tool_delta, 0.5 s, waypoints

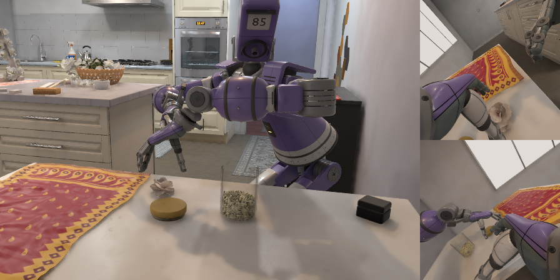R -71 260 1133, 68 36 -64, -69 0 -73, 96, tips 15 -10 124, 21 103 125, 4 104 125, -13 104 121. L -125 331 964, -1 100 0, 100 1 -6, 96, tips 15 9 124, 21 -102 125, 4 -103 125, -13 -103 121. Camera 405, 0 25 97, 100 -2 0

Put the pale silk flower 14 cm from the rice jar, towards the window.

R501500500500500500500t500500500i500500500m500500500r500500500 L499500521500499499491t500495500i500504500m500504500r500505500
